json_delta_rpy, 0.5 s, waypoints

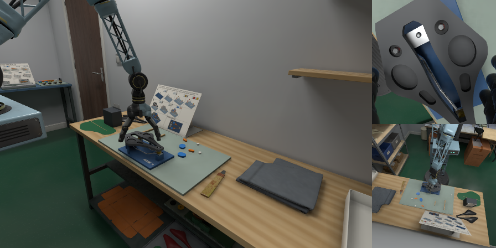R 582 -69 103, -1 0 -100, 80 -61 0, 152, tips 0 -94 175, 30 90 178, 0 90 178, -30 86 178. Base. Camera -36 -726 514, 79 50 -36, 55 -84 4

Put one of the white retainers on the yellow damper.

{"arm": {"position": {"x": -0.6, "y": 0.7, "z": 29.0}, "rotation": {"roll": 0.0, "pitch": 0.1, "yaw": 0.0}, "thumb": {"thumb_x": 0.0, "thumb_y": -0.3, "thumb_z": 0.2}, "index": {"index_x": 0.0, "index_y": -0.2, "index_z": 0.2}, "middle": {"middle_x": 0.0, "middle_y": 0.6, "middle_z": 0.2}, "ring": {"ring_x": 0.0, "ring_y": 4.5, "ring_z": -0.4}}, "base": {"forward": 0.2, "left": 0.0, "turn_left": 0.0}}
